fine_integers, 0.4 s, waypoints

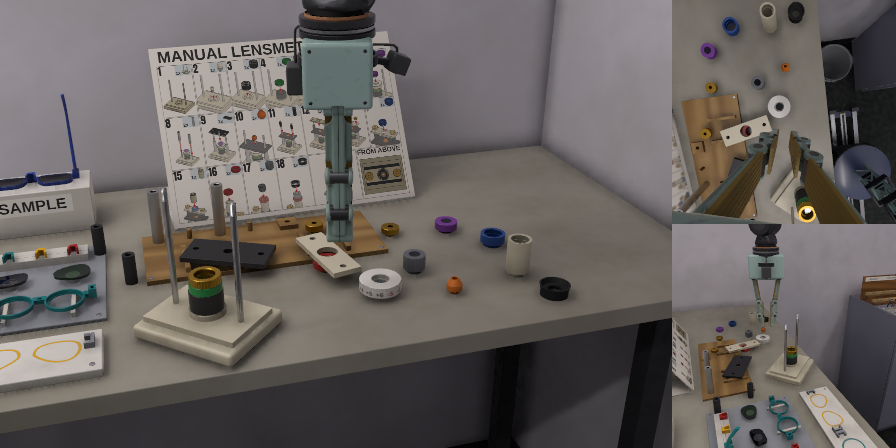R 821 251 121, 0 0 -100, -68 -74 0, 22. Base. Camera 194 -435 547, 61 67 -42, 74 -67 -1
82105,25084,12086,29215,-11412,5,2192,0,0,0

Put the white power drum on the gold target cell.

87494,22739,6116,28465,-13216,-50,7539,-9,15,2
